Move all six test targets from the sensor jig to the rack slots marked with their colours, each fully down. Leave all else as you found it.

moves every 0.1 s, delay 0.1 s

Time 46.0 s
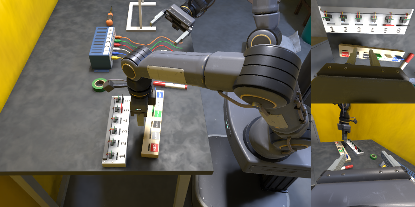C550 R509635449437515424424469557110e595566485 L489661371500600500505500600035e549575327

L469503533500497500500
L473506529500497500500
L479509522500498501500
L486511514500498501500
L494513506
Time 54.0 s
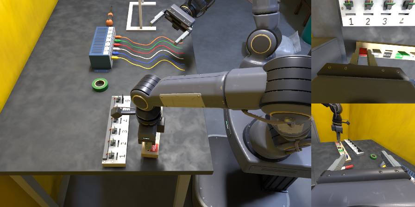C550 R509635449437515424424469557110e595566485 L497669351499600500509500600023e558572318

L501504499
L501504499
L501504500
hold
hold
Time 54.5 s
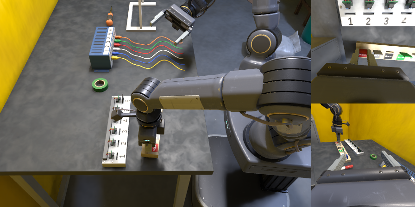C550 R509635449437515424424469557110e595566485 L497671351499600500509500600023e557573317

L501500500501500500512
hold
hold
hold
hold
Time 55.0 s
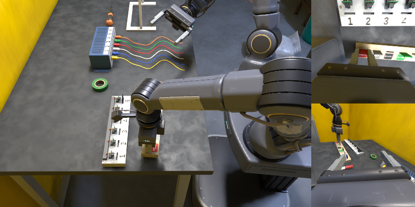C550 R509635449437515424424469557110e595566485 L497672351499600500509500600032e557573317

hold
hold
L501496500
L501492500
L500486500
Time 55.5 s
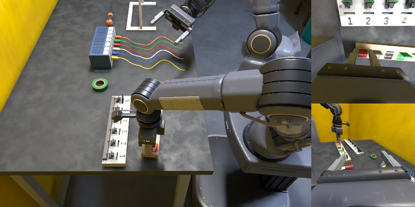C550 R509635449437515424424469557110e595566485 L498672351499600500508500600035e557573317

L500483500
L497483506
L493485515500499500500
L488488526500498500500
L484491534499498500500
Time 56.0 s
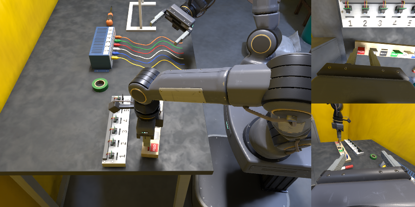C550 R509635449437515424424469557110e595566485 L496664353499600501508500600035e558572318

L481494539499498500500
L480497541500498500500
L480498541501498500500
L481499541500498500500
L480500542500498500500
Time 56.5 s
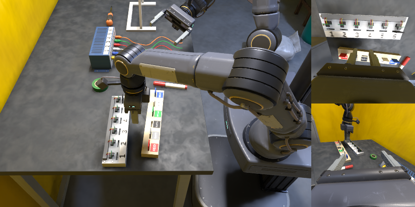C550 R509635449437515424424469557110e595566485 L486661373499600500504500600035e545577328

L480502541500498500500
L481504538500498500500
L483505536500498500500
L486507528
L490510520501499501500
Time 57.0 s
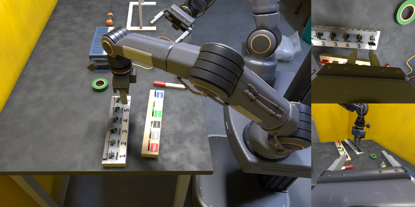C550 R509635450437515424424469557110e595566485 L476662392500600499501501600035e533586344

L495513510
L499513503
L501512500
L501510499
L501507499
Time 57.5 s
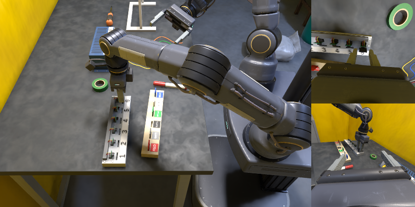C550 R509635450437515424424469557110e595566485 L472668400500600500500500600035e529591349

L501504499
hold
hold
hold
L501500499500500500477
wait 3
